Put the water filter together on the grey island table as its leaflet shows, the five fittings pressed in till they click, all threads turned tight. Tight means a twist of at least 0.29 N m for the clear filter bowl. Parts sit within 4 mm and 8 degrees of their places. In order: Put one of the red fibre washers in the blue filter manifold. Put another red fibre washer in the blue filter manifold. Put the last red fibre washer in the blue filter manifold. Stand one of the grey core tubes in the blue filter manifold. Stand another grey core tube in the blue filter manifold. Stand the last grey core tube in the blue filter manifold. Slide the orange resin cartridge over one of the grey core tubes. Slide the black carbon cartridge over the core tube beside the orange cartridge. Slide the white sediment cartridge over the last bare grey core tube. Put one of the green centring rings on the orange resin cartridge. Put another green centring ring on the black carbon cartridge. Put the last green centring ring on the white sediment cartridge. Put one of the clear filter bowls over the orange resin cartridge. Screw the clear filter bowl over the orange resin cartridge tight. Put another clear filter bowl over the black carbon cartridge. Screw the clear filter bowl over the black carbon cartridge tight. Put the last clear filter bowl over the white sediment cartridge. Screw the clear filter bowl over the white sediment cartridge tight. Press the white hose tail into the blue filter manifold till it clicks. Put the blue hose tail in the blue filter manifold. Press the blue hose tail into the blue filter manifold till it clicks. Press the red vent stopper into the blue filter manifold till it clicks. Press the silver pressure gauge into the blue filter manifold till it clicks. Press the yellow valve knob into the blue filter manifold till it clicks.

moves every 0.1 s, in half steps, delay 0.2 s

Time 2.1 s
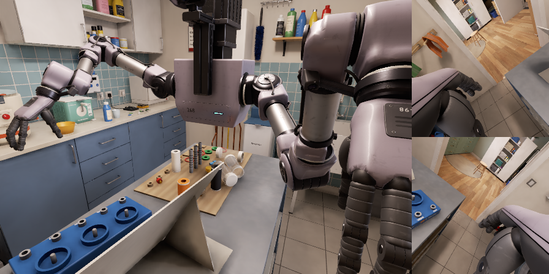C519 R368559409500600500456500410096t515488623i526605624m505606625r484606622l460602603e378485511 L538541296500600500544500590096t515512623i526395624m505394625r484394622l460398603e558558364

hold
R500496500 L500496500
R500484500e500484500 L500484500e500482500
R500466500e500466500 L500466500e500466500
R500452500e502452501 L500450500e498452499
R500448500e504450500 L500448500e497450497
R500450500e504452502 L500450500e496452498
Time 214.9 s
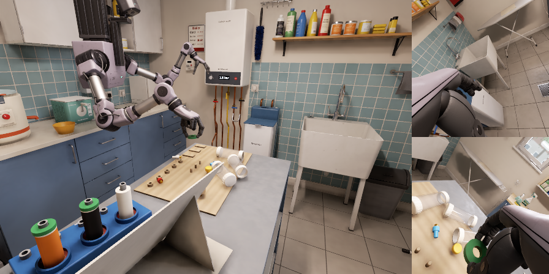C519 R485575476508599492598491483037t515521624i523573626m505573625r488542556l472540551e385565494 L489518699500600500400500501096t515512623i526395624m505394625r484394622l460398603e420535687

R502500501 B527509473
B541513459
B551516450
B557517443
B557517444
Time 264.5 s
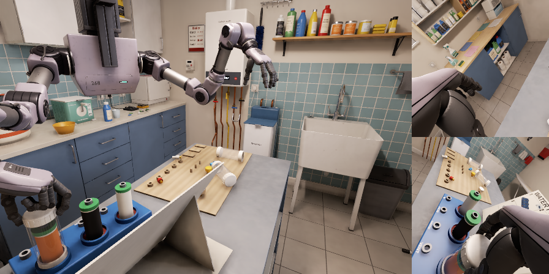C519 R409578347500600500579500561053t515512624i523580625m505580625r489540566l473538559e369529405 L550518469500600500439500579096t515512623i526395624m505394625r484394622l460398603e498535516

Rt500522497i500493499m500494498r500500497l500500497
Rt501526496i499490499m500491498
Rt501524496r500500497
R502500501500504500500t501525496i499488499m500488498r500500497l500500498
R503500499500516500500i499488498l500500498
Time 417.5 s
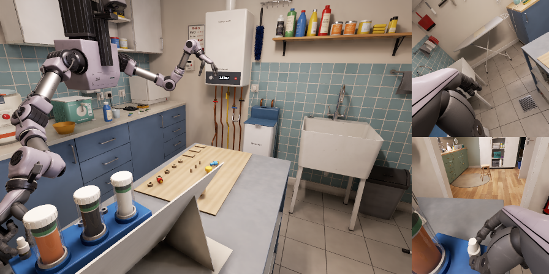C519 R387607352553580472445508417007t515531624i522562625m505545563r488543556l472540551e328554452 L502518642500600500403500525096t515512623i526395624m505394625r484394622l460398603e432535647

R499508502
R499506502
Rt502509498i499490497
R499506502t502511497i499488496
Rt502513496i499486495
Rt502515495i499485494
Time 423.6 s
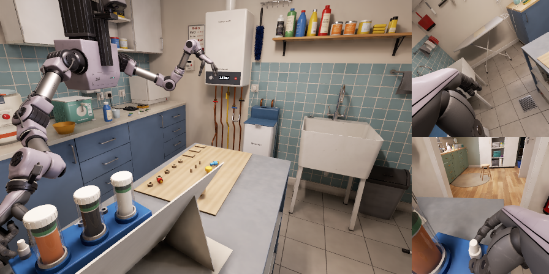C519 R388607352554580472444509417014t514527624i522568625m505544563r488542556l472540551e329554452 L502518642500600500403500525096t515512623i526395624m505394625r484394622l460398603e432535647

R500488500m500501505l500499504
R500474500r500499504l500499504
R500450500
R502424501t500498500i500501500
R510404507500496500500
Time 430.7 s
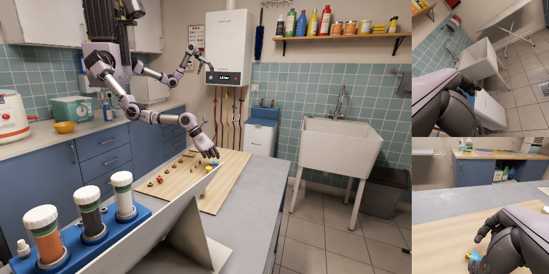C519 R511609492539588528544508411017t515524624i522568625m505544574r489540566l473538559e405563533 L498518710500600500400500506096t515512623i526395624m505394625r484394622l460398603e429535701

R500536500500518500500
R502534501500514500500
R500528500t501501500i500499500
R500520500t501505500i500495500
R500514500
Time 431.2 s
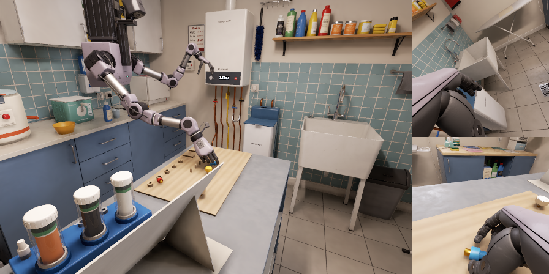C519 R511616492542588522533508406017t515524624i522568625m505544574r489540566l473538559e407561536 L498518710500600500400500506096t515512623i526395624m505394625r484394622l460398603e429535701

Rt500504500i500495500
Rt500503500i500495500
Rt500503500i500495500
Rt500503499i500496498
Rt501511497i499490496m500500498r500500498l500500498
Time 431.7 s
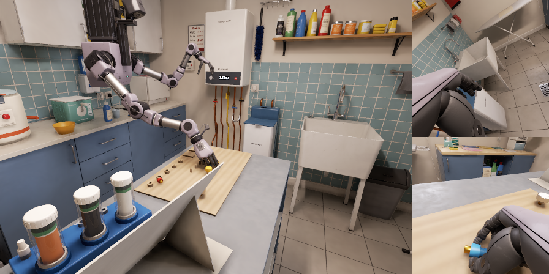C519 R511618492542588522533508406009t515529624i522562626m505544574r489540566l473538559e408561536 L498518710500600500400500506096t515512623i526395624m505394625r484394622l460398603e429535701

Rt502518494i499483493m500500497r500500497
R498498499t503519494i499483493m500500497l500500497
R498488499499500502500t503519494i498482493m500500497r500500497
R497474497498500504500m500500497r500500497l500500498
R495450491497496507500m500500497l500500498
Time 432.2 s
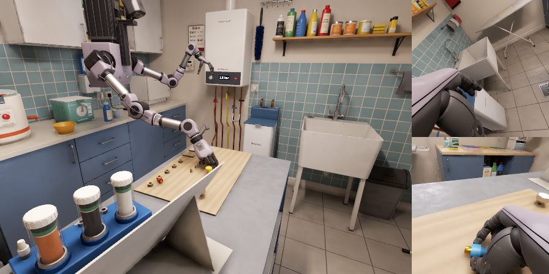C519 R511618492541588522533508406007t514531624i522561625m505544571r489540563l473538557e408561536 L498518710500600500400500506096t515512623i526395624m505394625r484394622l460398603e429535701

R488430483494492513500t505518494m500500497r500500497l500500498
R480424473489488519500
R474434466485486524500m500500497r500501497l500501498
R473458463483484527500
R471478462483482527500m500500497l500501498
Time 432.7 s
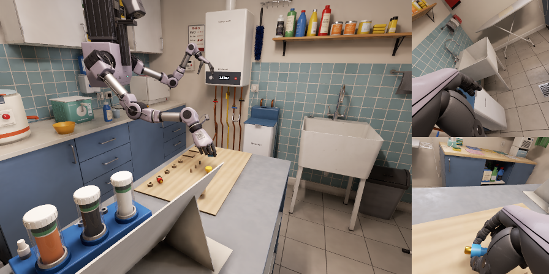C519 R507603488530594518538506408006t514531624i522561625m505544567r489540558l473538554e407561533 L498518710500600500400500506096t515512623i526395624m505394625r484394622l460398603e429535702

R470492464481482526500m500501498r500501499l500501498
R469496463479482526500
R470498464479482526500
R470500464479484526500
R470502464477484525500
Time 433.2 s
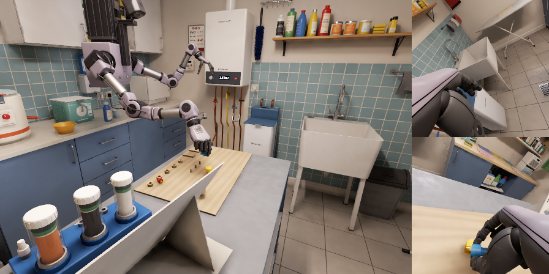C519 R498599478505600504551501414007t514531624i522561625m505545563r488542556l472540551e408558529 L498518710500600500400500506096t515512623i526395624m505394625r484394622l460398603e429535702

R470502464476484524500
R471502467477484520500
R473502472481486518500
R481500480485490513500
R490500489490494507500
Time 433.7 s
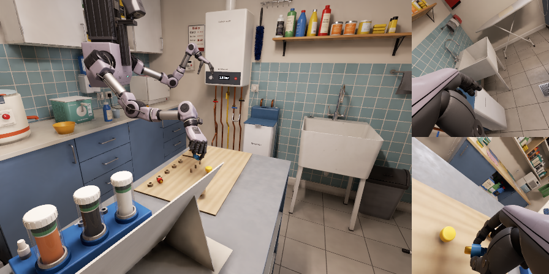C519 R490599468485598483564497423007t514531624i522561625m505545563r488542556l472540551e407558527 L498518710500600500400500506096t515512623i526395624m505394625r484394622l460398603e429535701

R496500494t506518494m500500499r500501499l500501500
R498500499499500502500
R500500500
hold
hold
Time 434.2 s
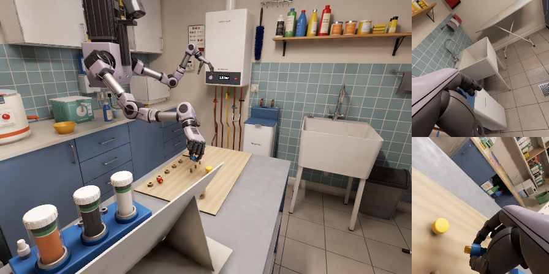C519 R488599465481595477567495426007t515531624i522561625m505545562r488543555l472540551e405559526 L498518710500600500400500506096t515512623i526395624m505394625r484394622l460398603e429535701

hold
B500497495
B502491481
B505484462
B506478448
B506476444
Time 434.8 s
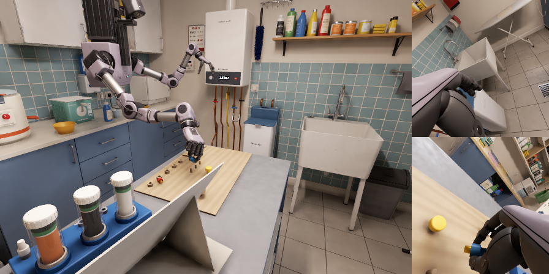C519 R485600461480595478565496424007t516531624i522561625m505545562r488543555l472540551e404559524 L500518705500600500400500508096t515512623i526395624m505394625r484394622l460398603e430535698

B506479450
B504486466
B502494485
hold
hold
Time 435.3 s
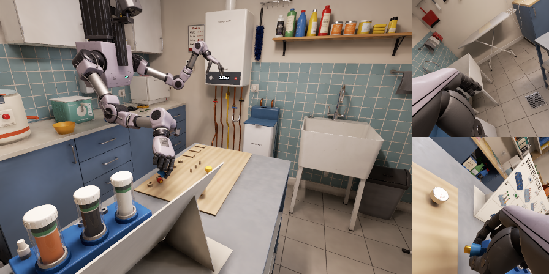C519 R458599428477596481551495414007t516531624i522561625m505545562r488543555l472540551e390559504 L516518666500600500403500525096t515512623i526395624m505394625r484394622l460398603e446535671

hold
hold
hold
R495500496497498503500
R490500493495496506500
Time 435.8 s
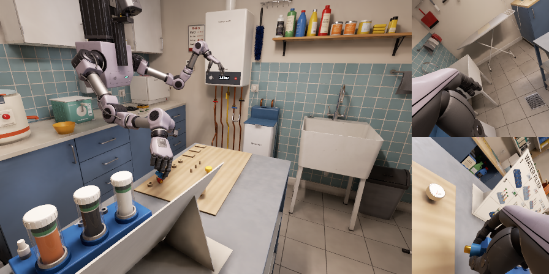C519 R458599428477595481551496414007t516531624i522561625m505545562r488543555l472540551e389559504 L516518665500600500403500525096t515512623i526395624m505394625r484394622l460398603e446535671

R480502486490492513500
R473502478483486517500
R463502474479484521500
R460502473476484522500
R459502470474482523500t503519494
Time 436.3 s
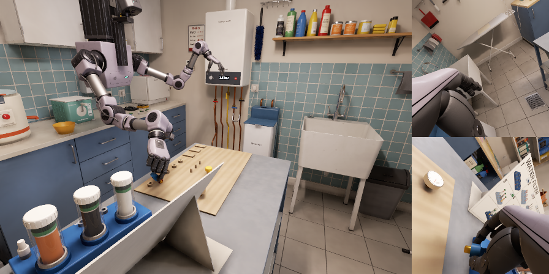C519 R453599424469590470558493419007t516531624i522561625m505545562r488543555l472540551e387561503 L516518665500600500403500525096t515512623i526395624m505394625r484394622l460398603e446535671

R456504471474480523500
R458504472475482521500
R457504469474482519500
R459504470472482518500
R458506472472482518500
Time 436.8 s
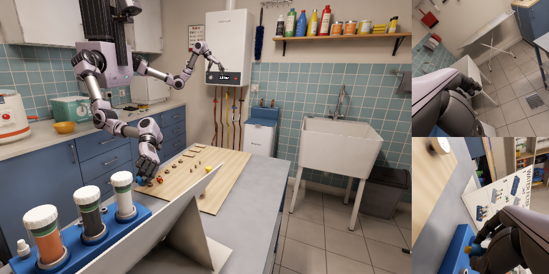C519 R441599415459573446572489431007t515531624i522561625m505545562r488543555l472540551e377566502 L516518665500600500403500525096t515512623i526395624m505394625r484394622l460398603e446535671

R458506472472484518500
R462506473474484514500
R472506480480488510500
R479510488486492507500
R490512493
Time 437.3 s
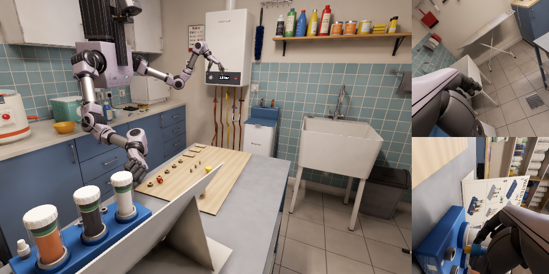C519 R431600407460551424583486446007t515531624i522561625m505545562r488543555l472540551e364571500 L516518665500600500403500525096t515512623i526395624m505394625r484394622l460398603e446535671

R495514496497498501500
R500510500
R500506500
R500504500
hold
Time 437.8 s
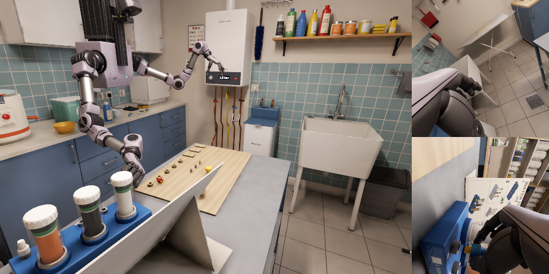C519 R429602406461546421585485449007t515531624i522561625m505545562r488543555l472540551e360571499 L516518665500600500403500525096t515512623i526395624m505394625r484394622l460398603e446535671

hold
hold
hold
R501500503
hold
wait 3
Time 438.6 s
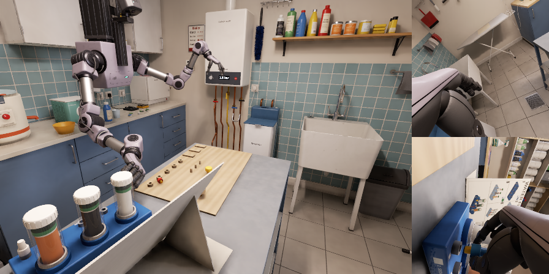C519 R429603406461547421585485449007t515531624i522561625m505545562r488543555l472540551e360571500 L516518665500600500403500525096t515512623i526395624m505394625r484394622l460398603e446535671

R500502500501500498500
R500504500500500496500
R498506499499500493500
R498510499497500492500
R498510499498500495500
R500510500499500497500
R500510500
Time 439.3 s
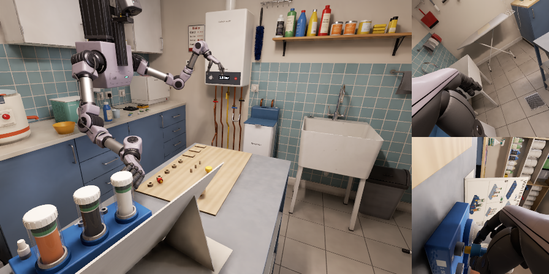C519 R429604406463548420584481449007t515531624i522561625m505545562r488543555l472540551e360572499 L516518665500600500403500525096t515512623i526395624m505394625r484394622l460398603e446535671

R500512500
R500512500
R500510500t505519494
R500508500
hold
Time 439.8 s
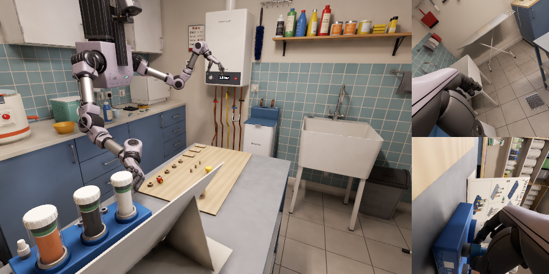C519 R429607406463548420584480450007t514531624i522561625m505545562r488543555l472540551e360572500 L516518665500600500403500525096t515512623i526395624m505394625r484394622l460398603e446535671

hold
R499500502
hold
hold
hold
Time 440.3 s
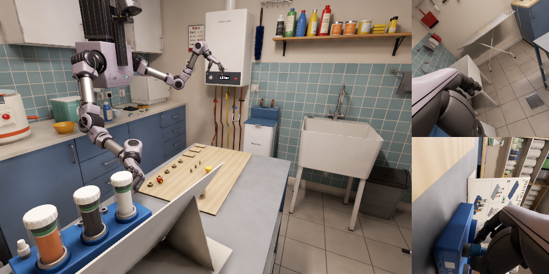C519 R429607406463548420584480450007t515531624i522561625m505545562r488543555l472540551e360572500 L516518665500600500403500525096t515512623i526395624m505394625r484394622l460398603e446535671

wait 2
Rt503512497i499489496
Rt501502500i500498500
Rt500499500i500501500
hold
Rt500499500i500501500
hold
Rt500497500i500503500
hold
Rm500500501r500499501l500500501
Rt501499500m500499506r500499505l500499504
Ri500501500m500500507r500498508l500499504
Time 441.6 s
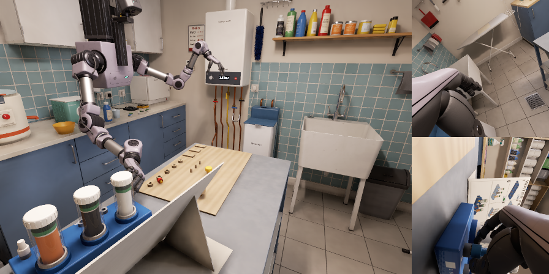C519 R429607406463548420584480450013t514527624i522565626m505545562r488543555l472540551e360572500 L516518665500600500403500525096t515512623i526395624m505394625r484394622l460398603e446535671

Rm500500507r500498508l500499504
R500494500i500501500m500500506l500499504
R500484500r500499503l500499503
R500466500m500499503l500499503
R500438500r500500501l500499502
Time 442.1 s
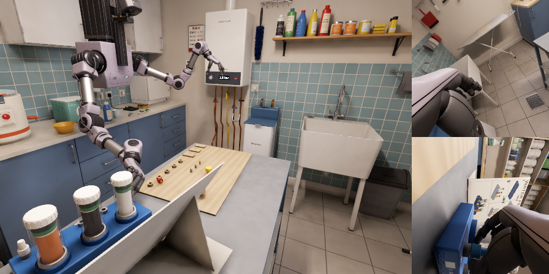C519 R429607406463548420584480450015t515526624i522567626m505544571r489540564l473539556e360572500 L516518665500600500403500525096t515512623i526395624m505394625r484394622l460398603e446535671

R501414498503502499500t500499500i500501500m500500501
R501396498509508495500
R502398496514512493500
R502410496520518490500
R500432496524522487500
